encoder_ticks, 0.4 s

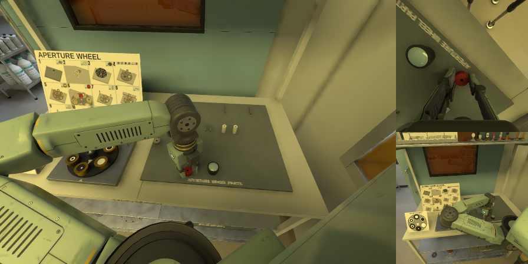R joints -46 106 79 143 72 84 -107, 478 -136 830, 0 0 -100, -17 99 0, 27. Torso joints 582. Base. Camera 225 -38 1311, 59 -32 -74, -48 -88 0
1522,3249,2951,3674,2869,3000,829,27,582,0,0,2048

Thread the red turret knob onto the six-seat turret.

1512,3257,2921,3664,2840,3015,843,18,582,0,0,2048
